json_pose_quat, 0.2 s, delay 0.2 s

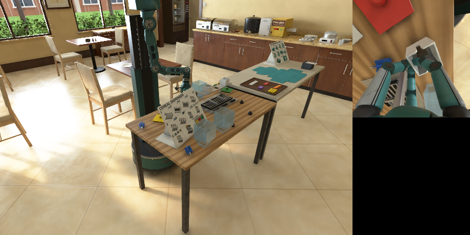R 293 193 816, 0 0 -100, -77 64 0, 0, tips 0 -6 152, 9 5 152, -6 3 152. Base. Camera 1655 -775 1613, -73 46 -51, 54 84 -2
{"arm": {"position": [0.293, 0.193, 0.816], "rotation": [0.000, 0.425, -0.905, 0.000], "gripper": 0.000, "thumb": [0.000, -0.006, 0.152], "index": [0.009, 0.005, 0.152], "middle": [-0.006, 0.003, 0.152]}, "base": [0.000, 0.000, 0.000]}

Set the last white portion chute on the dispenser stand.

{"arm": {"position": [0.298, 0.218, 0.896], "rotation": [-0.001, 0.473, -0.881, 0.000], "gripper": 0.027, "thumb": [0.000, 0.017, 0.137], "index": [-0.020, -0.012, 0.128], "middle": [0.022, -0.012, 0.128]}}
